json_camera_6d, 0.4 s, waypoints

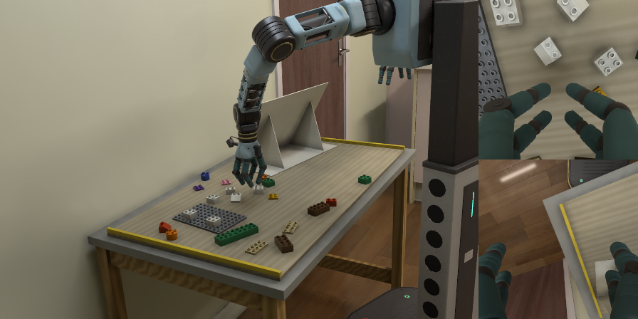R 606 -316 2088, 7 94 32, -79 25 -56, 112, tips 19 -66 131, 19 66 131, -19 66 131, -19 -66 131. L 35 67 1704, 6 95 32, 71 -27 66, 16, tips 19 16 131, 19 -16 131, -19 -15 131, -19 16 131. Base. Camera 1465, -7 -94 -32
{"right": {"position": [0.606, -0.316, 2.088], "rotation": [0.606, 0.216, -0.765, -0.792, 0.249, -0.557], "gripper": 0.112, "thumb": [0.019, -0.066, 0.131], "index": [0.019, 0.066, 0.131], "middle": [-0.019, 0.066, 0.131], "ring": [-0.019, -0.066, 0.131]}, "left": {"position": [0.035, 0.067, 1.704], "rotation": [-0.705, -0.183, 0.685, 0.706, -0.268, 0.656], "gripper": 0.016, "thumb": [0.019, 0.016, 0.131], "index": [0.019, -0.016, 0.131], "middle": [-0.019, -0.015, 0.131], "ring": [-0.019, 0.016, 0.131]}, "base": [0.000, 0.000, 0.000]}

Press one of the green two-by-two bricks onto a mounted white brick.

{"right": {"position": [0.606, -0.315, 2.089], "rotation": [0.606, 0.216, -0.765, -0.792, 0.248, -0.558], "gripper": 0.112, "thumb": [0.019, -0.066, 0.131], "index": [0.019, 0.066, 0.131], "middle": [-0.019, 0.066, 0.131], "ring": [-0.019, -0.066, 0.131]}, "left": {"position": [0.109, 0.026, 1.823], "rotation": [-0.642, -0.204, 0.739, 0.764, -0.250, 0.594], "gripper": 0.015, "thumb": [0.019, 0.016, 0.131], "index": [0.019, -0.016, 0.131], "middle": [-0.019, -0.016, 0.131], "ring": [-0.019, 0.016, 0.131]}, "base": [0.000, 0.000, 0.000]}
